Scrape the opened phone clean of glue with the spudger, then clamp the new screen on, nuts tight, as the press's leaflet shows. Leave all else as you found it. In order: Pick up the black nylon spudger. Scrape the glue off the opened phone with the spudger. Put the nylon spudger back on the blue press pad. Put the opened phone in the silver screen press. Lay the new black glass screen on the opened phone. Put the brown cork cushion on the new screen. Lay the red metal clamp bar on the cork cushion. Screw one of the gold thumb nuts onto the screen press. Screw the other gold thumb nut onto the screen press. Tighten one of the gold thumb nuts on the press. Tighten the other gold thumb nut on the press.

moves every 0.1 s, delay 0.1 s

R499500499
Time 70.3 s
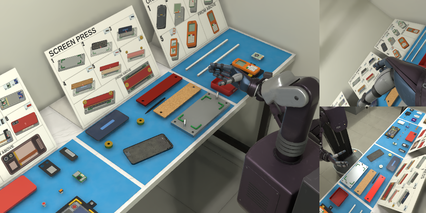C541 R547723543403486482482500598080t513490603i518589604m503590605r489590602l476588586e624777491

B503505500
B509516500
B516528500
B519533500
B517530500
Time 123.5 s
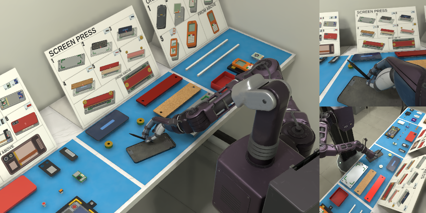C541 R491766513436571470454496589001t513532604i521547605m504546604r492534549l483532545e587714531

R525500513e530497496
R510501505
hold
hold
hold
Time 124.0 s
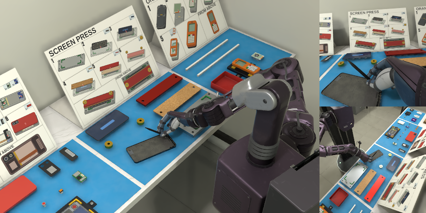C541 R501766519436571470454496589001t513532604i521547605m504546604r492534549l483532545e600713530

hold
R479499488
R457498477e450503504
R443498470e436503502
R443499470e435502496
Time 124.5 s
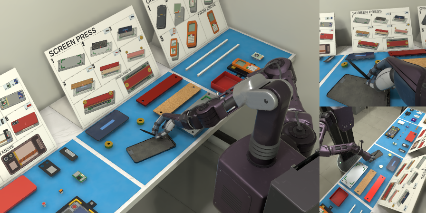C541 R494766515436571470454496589001t513532604i521547605m504546604r492534549l483532545e591713531

R444500469e435505490
R447500471501500500500e442505487
R465500481e462505489
R490500494e490501497
R516500508e516499505
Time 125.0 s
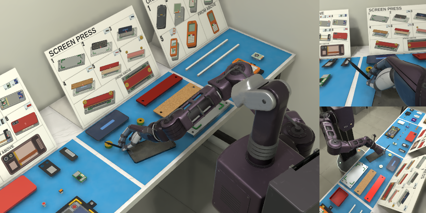C541 R468766502437572470454496589001t513532604i521547605m504546604r492534549l483532545e562715526

R533500516e535498510
R540500521e546499511
R541501522e549498509
R540500522e549496506
R540500521e549495503
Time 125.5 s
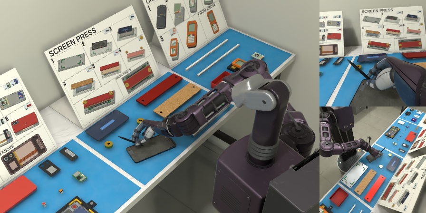C541 R482766510437571471454496589001t513532604i521547605m504546604r492534549l483532545e577714530

R541500521e548497499
R537500519e544496497
R525500513
R506500503
R479500489
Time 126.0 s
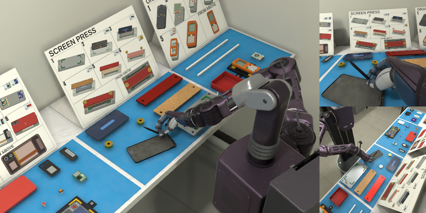C541 R500766520436571471454496589001t513532604i521547605m504546604r492534549l483532545e599712530

R458499478e451503503
R446499472e439503501
R444499471e437503496
R444500470e438504491
R447500471e442504487
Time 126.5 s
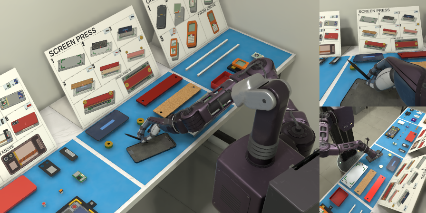C541 R482766510437572470454496589001t513532604i521547605m504546604r492534549l483532545e578714530

R466501481
R491500494
R516499508
R532499517
R540500521e544498510
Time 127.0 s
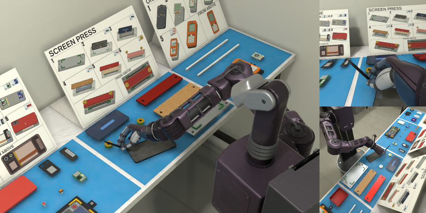C541 R470766504437572471454496589001t513532604i521547605m504546604r492534549l483532545e564715527

R541501521e545494508
R540500521
R540500521
R540500521
R538501520e544496497
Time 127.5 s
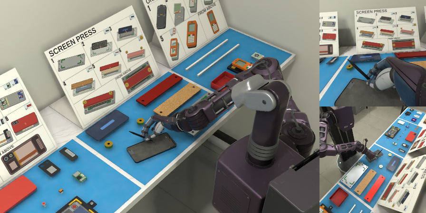C541 R490766515437571471454496589001t513532604i521547605m504546604r492534549l483532545e587713531

R524500512
R509500504
hold
hold
hold
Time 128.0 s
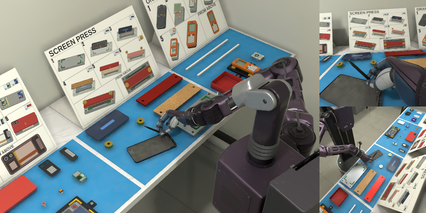C541 R500766521437572470454496589001t513532604i521547605m504546604r492534549l483532545e599712530

R479499489
R457498478e452502504
R444499471e437504501
R443499470e437504496
R444500470e438505491
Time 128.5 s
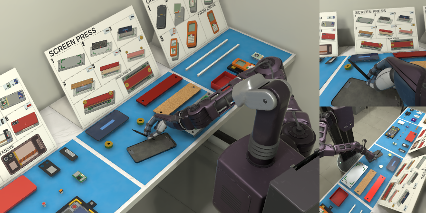C541 R487766514437572470454496589001t513532604i521547605m504546604r492534549l483532545e584713531

R447500472e442504487
R466500481
R490500493
R516499508500500501500
R532500517e536499510
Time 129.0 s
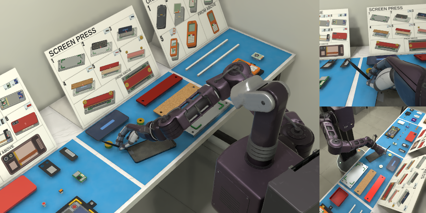C541 R467766504437572470454496589001t513532604i521547605m504546604r492534549l483532545e562715526

R539500521e543496510
R541500521e546495508
R540501521e546497505
R540500522e549496503
R540500522e548495500
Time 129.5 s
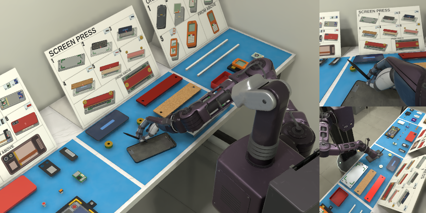C541 R485766514436571470454496589001t513532604i521547605m504546604r492534549l483532545e582713530

R538500520
R524500512
R509500504
hold
hold
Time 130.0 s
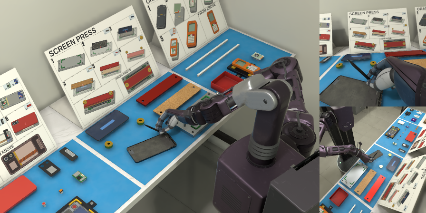C541 R500766522436571470454496588001t513532604i521547605m504546604r492534549l483532545e599712530

R500500499
hold
hold
hold
R479500489
R459500478501499500500e454502504
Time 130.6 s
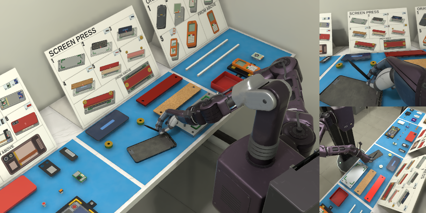C541 R500766522436571470454496589001t513532604i521547605m504546604r492534549l483532545e599712530

R446500470
R446500470
R447500470e441505492
R450500472e444504488
R467500481e462500490
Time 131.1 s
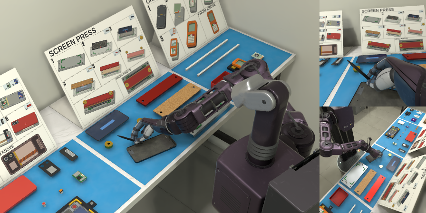C541 R477766509437572470453496588001t513532604i521547605m504546604r492534549l483532545e572714529

Re487502496
hold
R503500501500500500500
R509500504
R517500508
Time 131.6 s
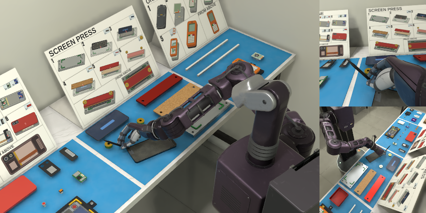C541 R469766505437571470453495588001t513532604i521547605m504546604r492534549l483532545e563715527

R522500511
R522501511
R514501507e515498503
R502500500e501498500
R483500487e481500496
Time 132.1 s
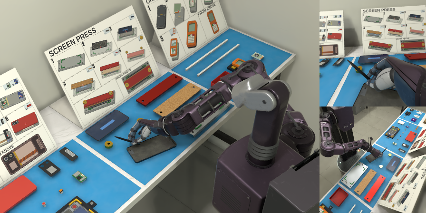C541 R478767510437572470453495588001t513532604i521547605m504546604r492534549l483532545e573715529

R470500478e467504492
R475499482e473501493
R490500492
hold
R502500500
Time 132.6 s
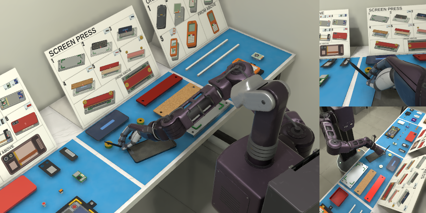C541 R469767504437572470453495588001t513532604i521547605m504546604r492534549l483532545e564715527

R505500501
R509500503
R511500505
R511501506
R507501503
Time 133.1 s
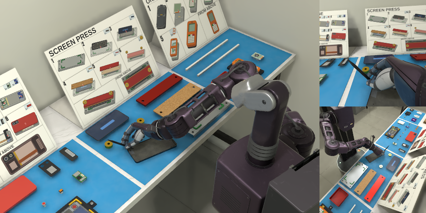C541 R472766505437572470453495588001t513532604i521547605m504546604r492534549l483532545e567715528

R502500497
R495500477e486503496
R491500460e475504493
R493500467
hold
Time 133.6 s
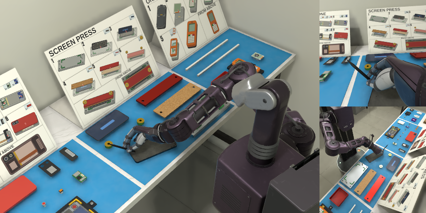C541 R473767499437572470453495588001t513532604i521547605m504546604r492534549l483532545e564716527

hold
R501500501
R507500504
R514500507
R521500511
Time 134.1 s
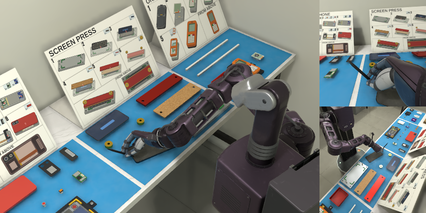C541 R473766496437572470453495588001t513532604i521547605m504546604r492534549l483532545e563716527

R523500512e525497506
R524500513e528496506
R524500513e529497505
R524500513e530498504
R525500513e531497503
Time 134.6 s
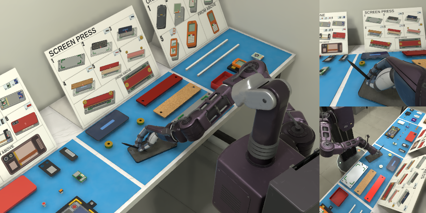C541 R484766503437572470453495588001t513532604i521547605m504546604r492534549l483532545e576715530

R525500514e532496502
R524501513
R515501508
R506500502
hold
